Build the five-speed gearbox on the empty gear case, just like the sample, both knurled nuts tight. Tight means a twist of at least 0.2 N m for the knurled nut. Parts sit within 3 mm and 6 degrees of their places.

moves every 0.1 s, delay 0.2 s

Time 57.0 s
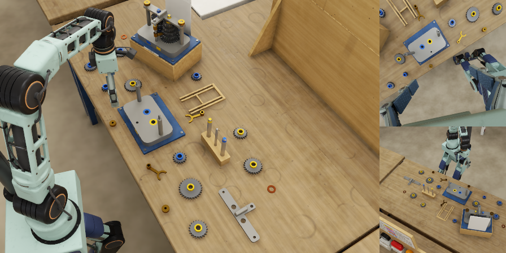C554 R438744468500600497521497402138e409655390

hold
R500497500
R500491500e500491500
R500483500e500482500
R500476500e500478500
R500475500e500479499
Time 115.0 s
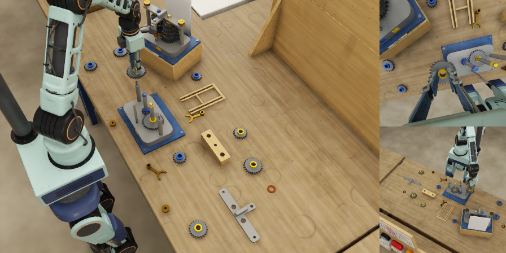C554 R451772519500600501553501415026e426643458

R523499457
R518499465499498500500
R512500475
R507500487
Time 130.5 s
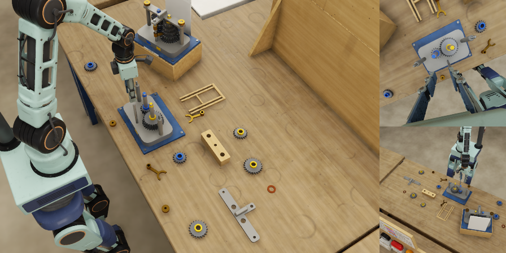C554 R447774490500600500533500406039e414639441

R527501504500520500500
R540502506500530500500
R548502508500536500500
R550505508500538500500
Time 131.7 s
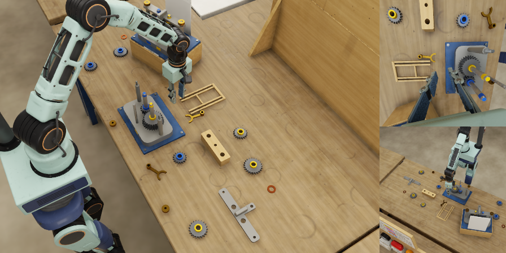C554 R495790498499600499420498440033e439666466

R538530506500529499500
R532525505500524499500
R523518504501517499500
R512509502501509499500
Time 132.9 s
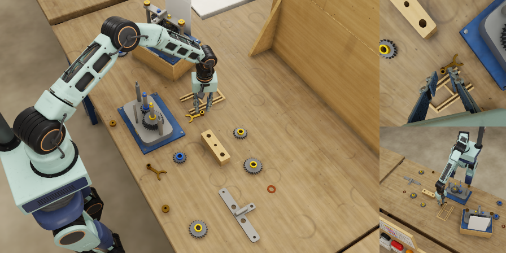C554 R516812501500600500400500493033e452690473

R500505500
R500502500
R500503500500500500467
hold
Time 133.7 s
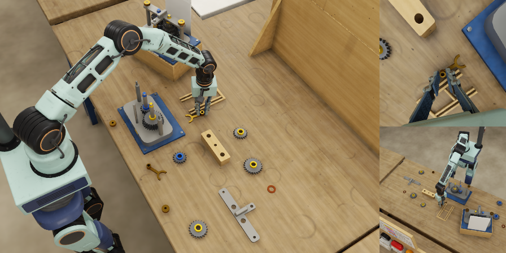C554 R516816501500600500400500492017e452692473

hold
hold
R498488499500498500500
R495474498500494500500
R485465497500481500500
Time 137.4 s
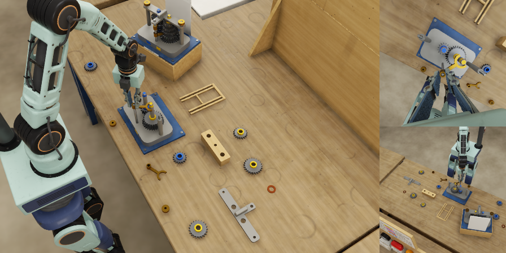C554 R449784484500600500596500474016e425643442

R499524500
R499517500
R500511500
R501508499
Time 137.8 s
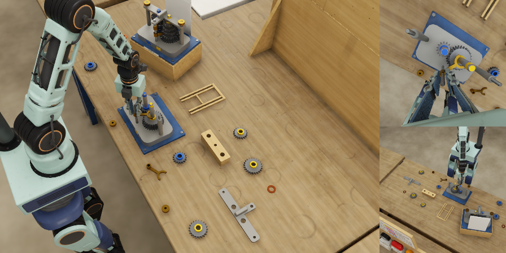C554 R449795484500600500597500474016e430648449

R501506500
R500503500
hold
hold
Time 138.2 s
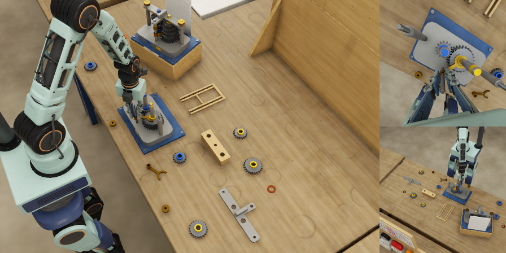C554 R449798484500600500596500474016e431649451

R500501500500499500513
hold
R500500500
hold
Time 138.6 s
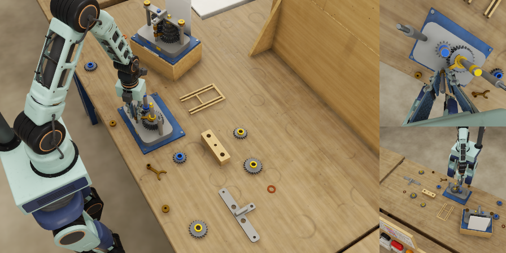C554 R449799484501600500597499475025e431650451

hold
hold
R500487500500500500512
R500472500
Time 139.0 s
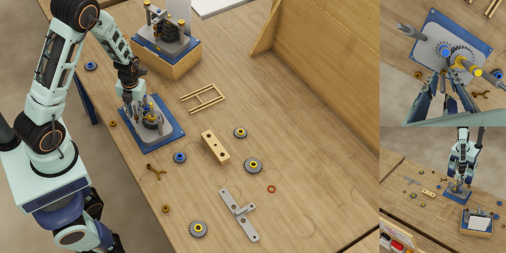C554 R449799484500600500597500475030e431649451

R500459500
R502453499500501501500
R513459495500503501500
R527472489500506500500
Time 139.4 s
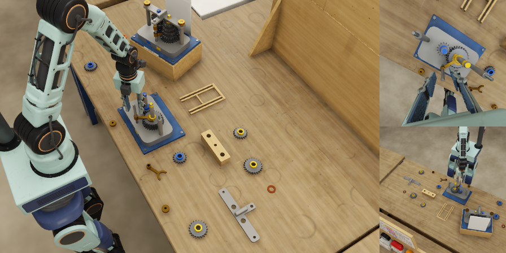C554 R450780484500600500596500474042e423641439

R540485485500508500500
R547494482499509501500
R549499480499510501500
R549501480500510500500
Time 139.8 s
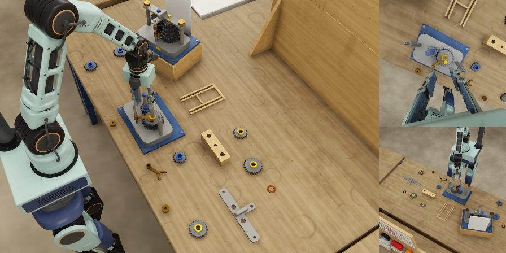C554 R465774478500600500593500464042e425640433

R549502480500510499500
R549504480500510499500
R548509481500509499500
R547514482500509499500
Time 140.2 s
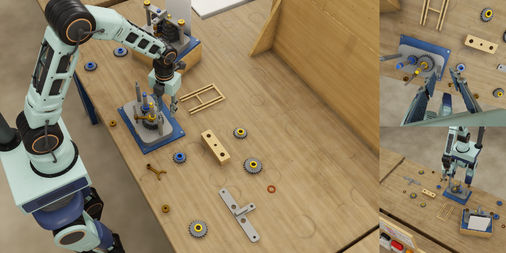C554 R486775469500600500587500450042e435644433

R547517482500509499500
R546519482500509499500
R546520481500509499500
R546519481500509499500
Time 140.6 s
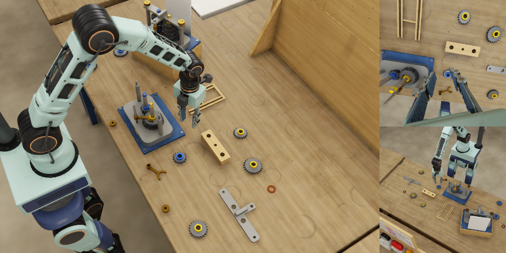C554 R509783460499600500578500437042e449653433

R545519483500509499500
R545519482500509499500
R545519482500509499500
R546520482500510499500
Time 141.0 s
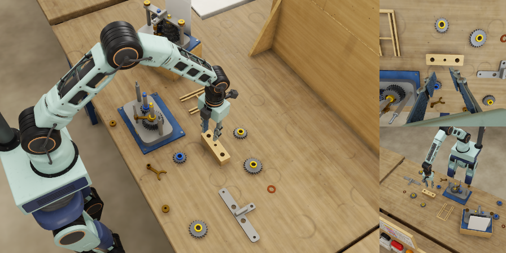C554 R527790453499600500570500429042e462665432

R547520482500510499500
R547520481500509499500
R546519482500509499500
R543519483500509498500
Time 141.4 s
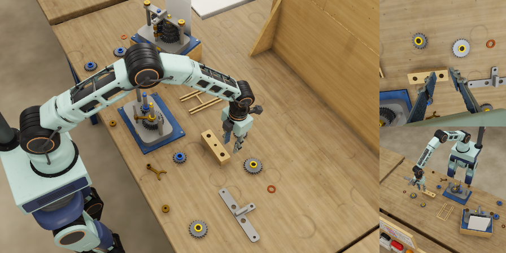C554 R549800444499600500558500418042e474683429

R536515487500507498500
R527511490500505499500
R514506495
hold
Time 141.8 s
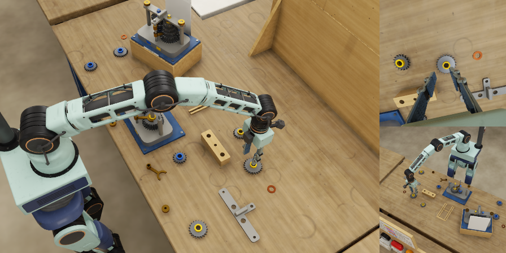C554 R562805439499600500550500413042e482704426

R501499500
hold
hold
R501508498
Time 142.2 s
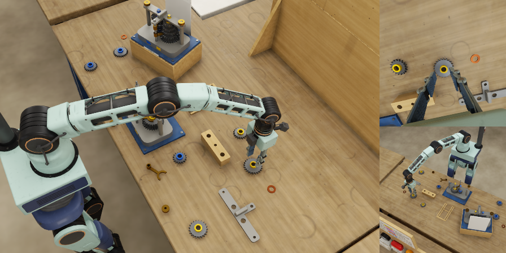C554 R564806438500600500550500413042e482705426

R501517496
R501521497
R501518499
R500511500
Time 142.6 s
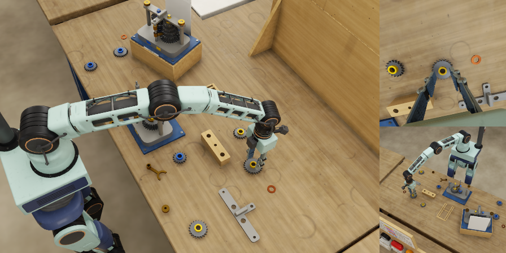C554 R564813437500600500550500413042e483709426

R500506500
hold
hold
R500500500501500500460
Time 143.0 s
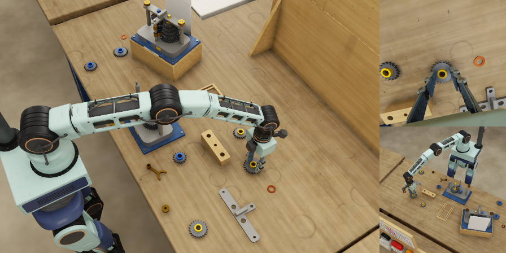C554 R564815437500600500550500413042e484712426

R500500500501500500460
R500500500500500500460
R500500500500500500464
R500500500
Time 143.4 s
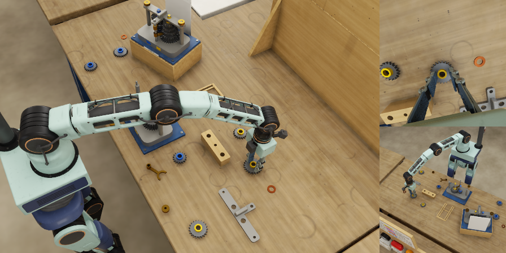C554 R564815437500600500550500413026e484712425

hold
hold
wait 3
R495487502
R489474505
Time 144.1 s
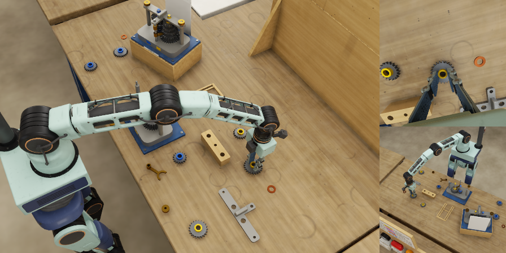C554 R564815437500600500550500413026e484712425

R477465512499500499500
R463468517
R456471520500499501500
R453473521500499501500
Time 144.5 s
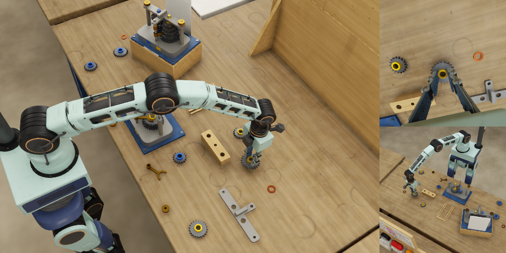C554 R557805441501600500550499413026e478691428

R454476522500499501500
R454477522
R453478522
R454478521500499501500
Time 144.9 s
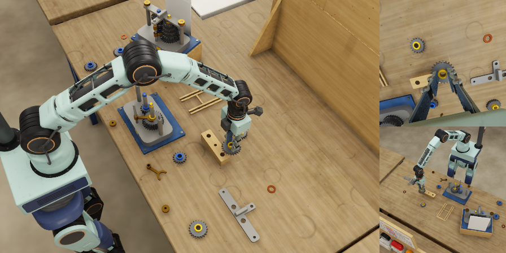C554 R537794450502600500551499414026e465670433

R453477522
R453477522
R454478522499499502500
R454478522
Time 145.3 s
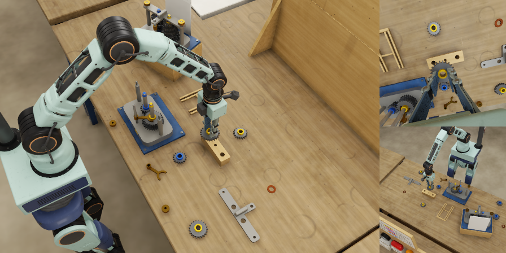C554 R516784460502600500552500414026e451656436

R453478523500499501500
R454479522
R452483523500499501500
R454489522
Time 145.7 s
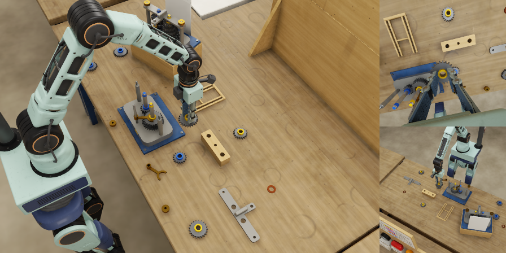C554 R496775469501600500553500415026e436646437

R461495519
R471498514
R485500507
R496500502
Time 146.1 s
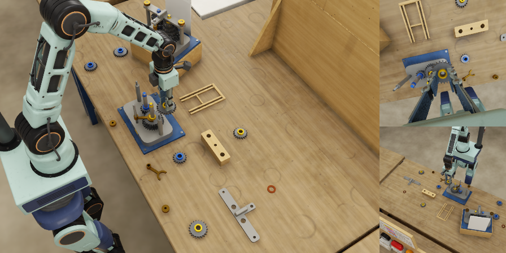C554 R478771478501600500554500416026e427642437

hold
hold
R490501506
R480502512
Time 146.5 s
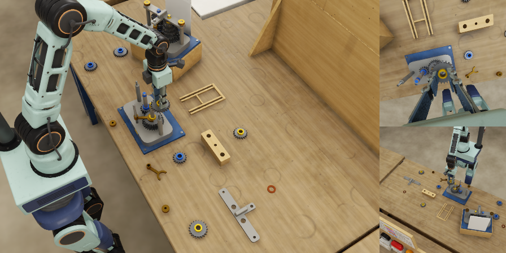C554 R475772479500600500554500416026e426642437

R477503513
R481503511
R489504506500500500500
R496506502
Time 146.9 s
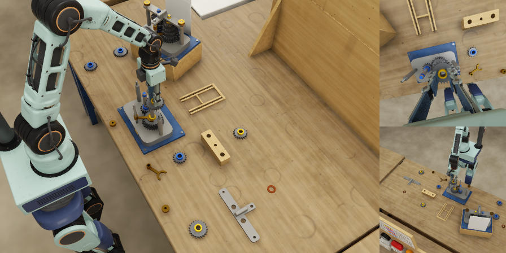C554 R467773484500600500554500416026e423641439

R500507500
R501508500
R500514500
R500522500
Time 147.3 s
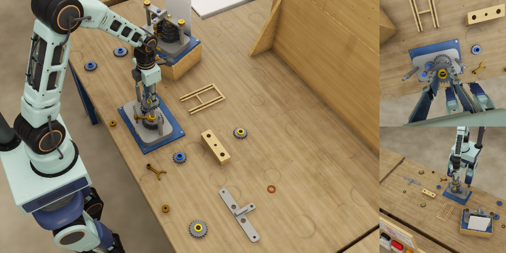C554 R466776485500600500554500416026e425642441

R500528500
R500530500
R500526500
R500520499
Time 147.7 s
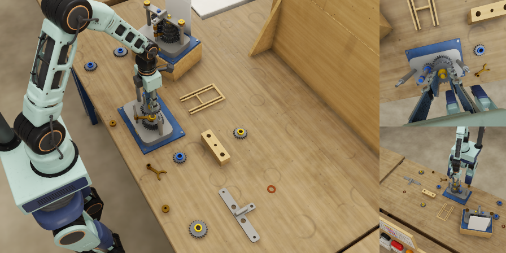C554 R466788485500600500554500416026e430647447

R500514499
R500510499
R500506500
hold
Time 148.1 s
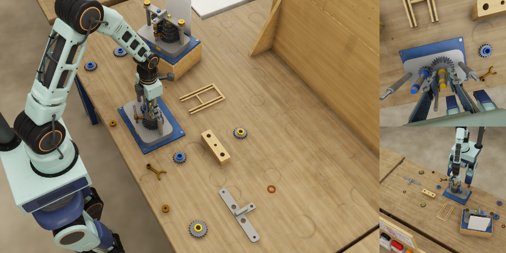C554 R466795485500600500554500416026e434651451

hold
R500502500500500500513
hold
hold
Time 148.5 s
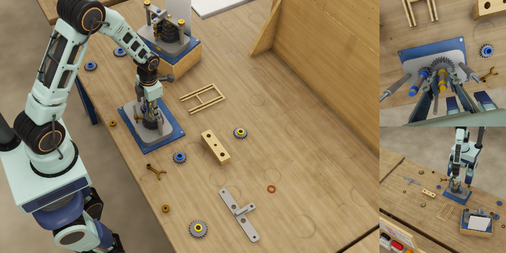C554 R466796485500600500554500416026e434651451

hold
hold
hold
hold
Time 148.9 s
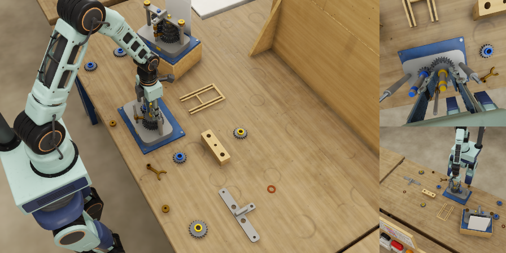C554 R466796485500600500554500416038e434651451

hold
R499488500499500500503
R499473500
R500457500500500500500
R502452496
R512464483
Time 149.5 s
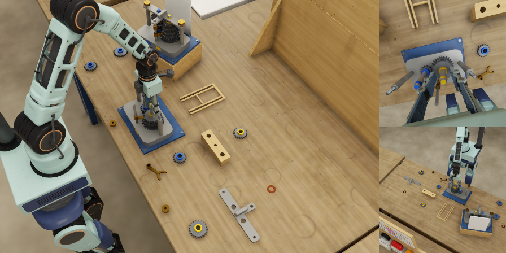C554 R466782484501600500554500416042e428646445

R523479470500501501500
R530493460500502501500
R532500457500502500500
R530511458500502500500
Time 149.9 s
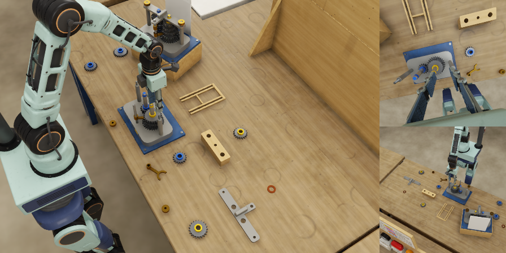C554 R474774473500600500552500415042e426641435

R528522461
R523534469499501500500
R518543476
R515547480500501499500
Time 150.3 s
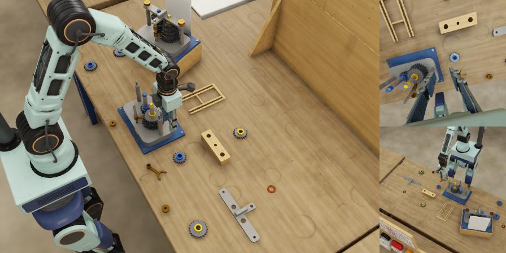C554 R486783457499600500551501414042e437645433

R514547481500501499500
R511538485
R507528489
R503514495
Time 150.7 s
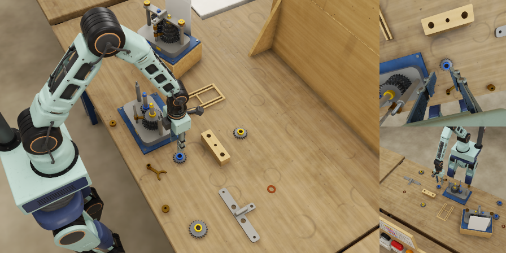C554 R492802449500600500550500413042e452656434

R501504499
hold
R500500500500501500500
R500501500
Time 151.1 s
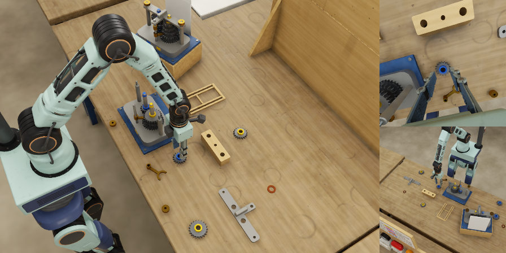C554 R493806447500600500550500413042e455658434

R500509499
R501517499
R501519499
R500517500
